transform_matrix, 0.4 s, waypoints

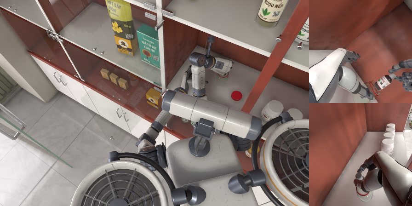R 480 -297 1480, 53 -48 -70, -67 -74 0, 8, tips 15 30 124, 16 61 125, 6 45 63, -10 43 56, -22 42 51. L 500 -180 1400, 8 -99 12, -99 -9 -11, 96, tips 15 12 123, 21 -105 124, 4 -105 125, -13 -106 122, -28 -104 102. Camera -223 168 2466, 49 -5 -87, -21 -98 -6
right matrix: 0.525 -0.668 0.527 0.480 -0.467 -0.744 -0.478 -0.297 0.712 0.005 -0.703 1.480; gripper: 0.008; thumb: 0.015 0.030 0.124; index: 0.016 0.061 0.125; middle: 0.006 0.045 0.063; ring: -0.010 0.043 0.056; little: -0.022 0.042 0.051
left matrix: -0.123 -0.989 0.076 0.500 0.114 -0.090 -0.989 -0.180 0.986 -0.113 0.124 1.400; gripper: 0.096; thumb: 0.015 0.012 0.123; index: 0.021 -0.105 0.124; middle: 0.004 -0.105 0.125; ring: -0.013 -0.106 0.122; little: -0.028 -0.104 0.102

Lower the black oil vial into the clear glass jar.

right matrix: 0.526 -0.667 0.528 0.480 -0.472 -0.745 -0.472 -0.296 0.708 -0.001 -0.706 1.407; gripper: 0.000; thumb: 0.017 0.042 0.121; index: 0.018 0.049 0.122; ring: -0.010 0.043 0.055
left index: 0.022 -0.105 0.125; middle: 0.004 -0.106 0.125
